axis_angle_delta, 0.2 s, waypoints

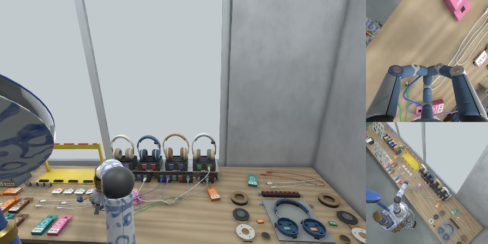R 420 267 68, 10 33 -94, 97 19 17, 0, tips 0 -6 134, 5 4 135, -7 5 134. Base. Camera -312 -239 784, 94 8 -33, 7 -100 -4

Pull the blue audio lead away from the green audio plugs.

position: -1.1 2.5 -1.3; rotation: 0.00 0.08 1.00 6.0; thumb: 0.0 0.8 -0.5; index: -0.9 -0.6 -0.8; middle: 0.9 -0.6 -0.7
base: 0.0 0.0 0.0
